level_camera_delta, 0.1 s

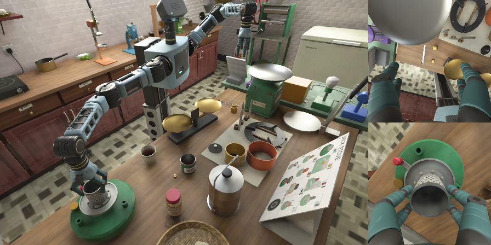R -382 638 441, 0 100 0, 99 0 13, 60, tips 19 -38 131, 19 38 131, -19 38 131, -19 -38 131. L 332 396 1193, 0 100 0, -39 0 -92, 112, tips 19 66 131, 19 -66 131, -19 -66 131, -19 66 131. Base. Camera 815, -3 61 79, 100 5 0

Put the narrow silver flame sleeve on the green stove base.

R501488501500500500507t500495500i500505500m500505500r500495500 L500500500500500500500 B500500500
